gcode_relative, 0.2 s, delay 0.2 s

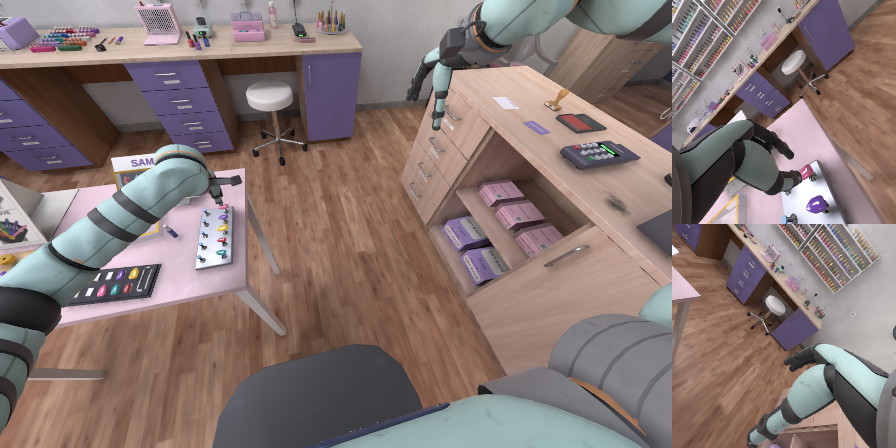R 500 -267 322, 0 0 -100, 100 0 0, 81, tips 13 -10 103, 18 89 104, 3 90 105. L 601 177 70, 0 0 -100, -97 -23 0, 8, tips 12 -24 104, 18 -53 105, 5 -37 58. Base. Camera 152 -19 527, 55 -16 -82, -23 -97 4

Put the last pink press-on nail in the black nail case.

T2 G91 G1 X-0.2 Y-0.8 Z-9.8 A0.1 B0.2 C-0.5 S12.9
